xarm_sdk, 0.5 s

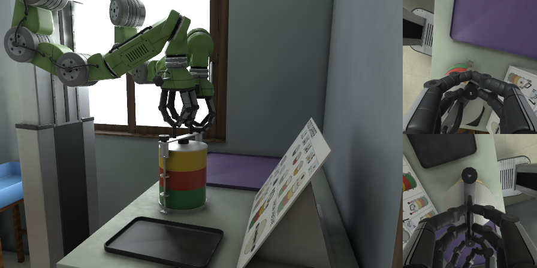R 470 -102 252, 1 8 -100, -99 14 0, 4, tips 19 -10 143, 18 10 143, -18 9 143, -18 -11 144. L 479 10 223, 0 0 -100, 95 32 0, 0, tips 18 8 142, 18 -3 140, -18 -16 146, -18 21 146. Base. Camera 878 -874 384, -40 90 -19, 91 40 1
right.set_servo_cartesian([470.3, -101.7, 252.1, 179.8, 4.9, -98.2])
right.set_gripper_position(30)
right.move_thumb(18.7, -10.1, 143.2)
right.move_index(18.4, 10.3, 143.3)
right.move_middle(-18.4, 9.4, 143.2)
right.move_ring(-18.4, -11.0, 143.9)
left.set_servo_cartesian([478.7, 9.6, 222.9, -179.8, -0.1, 108.6])
left.set_gripper_position(0)
left.move_thumb(18.1, 7.6, 142.2)
left.move_index(18.4, -3.1, 140.5)
left.move_middle(-18.4, -16.2, 146.1)
left.move_ring(-18.4, 20.9, 145.7)
base.move(0.0, 0.0, 0.0)

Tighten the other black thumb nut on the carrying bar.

right.set_servo_cartesian([470.2, -102.2, 253.5, 179.9, 5.1, -98.1])
right.set_gripper_position(0)
right.move_thumb(18.7, 10.4, 131.5)
right.move_index(18.4, -21.9, 122.6)
right.move_middle(-18.4, -22.4, 121.7)
right.move_ring(-18.4, 23.3, 121.2)
left.set_servo_cartesian([497.6, 4.0, 223.1, -180.0, -0.1, 39.8])
left.set_gripper_position(26)
left.move_thumb(18.0, 13.8, 144.3)
left.move_index(18.4, -10.2, 143.2)
left.move_middle(-18.4, -7.8, 143.0)
left.move_ring(-18.4, 12.0, 143.7)
base.move(0.1, 0.1, 0.0)
